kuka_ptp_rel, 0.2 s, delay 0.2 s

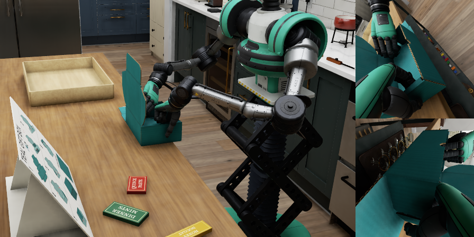R joints 18 42 -32 113 48 -42 -69, 512 -114 882, 75 -3 -66, 2 100 -2, 31, tips 15 24 124, 21 70 126, 4 70 125, -13 70 122, -28 72 110. L joints 40 44 -45 107 72 -67 -49, 462 103 890, 22 5 -98, -5 100 4, 6, tips 14 -36 124, 23 -57 124, 7 -57 124, -10 -44 55, -22 -42 51. Torso joints 293. Base. Camera 930 1478 1552, -32 -87 -39, -94 34 2

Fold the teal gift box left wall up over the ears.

R: PTP_REL {A1 0.44, A2 2.23, A3 2.40, A4 5.14, A5 0.81, A6 -4.09, A7 4.14}
R: GRIP(58.0)
R: SET_thumb({thumb_x 0.0, thumb_y -7.3, thumb_z 0.0})
R: SET_index({index_x 0.1, index_y 8.2, index_z 0.0})
R: SET_middle({middle_x 0.0, middle_y 7.6, middle_z 0.1})
R: SET_ring({ring_x 0.0, ring_y 8.3, ring_z 0.0})
R: SET_little({little_x 0.1, little_y 7.7, little_z 0.1})
L: PTP_REL {A1 0.01, A2 -0.02, A3 0.00, A4 -0.05, A5 0.02, A6 0.00, A7 -0.03}
L: GRIP(0.0)
